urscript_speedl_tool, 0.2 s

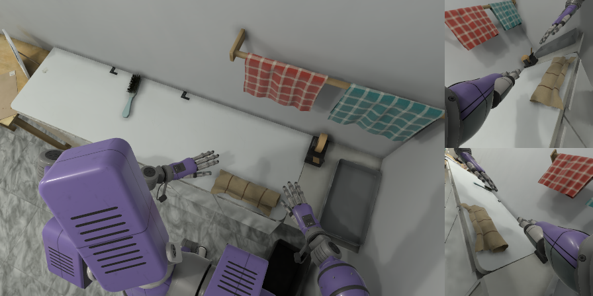R 176 1092 161, -9 94 32, -27 -34 90, 29, tips 56 104 74, 27 143 97, 4 153 102, -18 145 97. L -187 1092 319, 30 94 15, -84 34 -41, 29, tips 56 -104 74, 27 -143 97, 4 -153 102, -18 -144 98. Base. Camera 1965, -8 93 36, 100 8 0

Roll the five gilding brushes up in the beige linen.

speedl(in_tool([0.000, 0.000, 0.000, 0.00, 0.00, 0.00]), a=5) # right
rq_move(178) # right
set_thumb([0.000, 0.000, 0.000]) # right
set_index([0.000, 0.000, 0.000]) # right
set_middle([0.000, 0.000, 0.000]) # right
set_ring([0.000, 0.000, 0.000]) # right
speedl(in_tool([0.000, 0.000, 0.000, 0.00, 0.00, 0.00]), a=5) # left
rq_move(120) # left
set_thumb([0.072, 0.221, 0.140]) # left
set_index([-0.015, 0.088, 0.078]) # left
set_middle([0.000, 0.084, 0.066]) # left
set_ring([0.010, 0.045, 0.043]) # left
set_base([0.000, 0.000, 0.00])
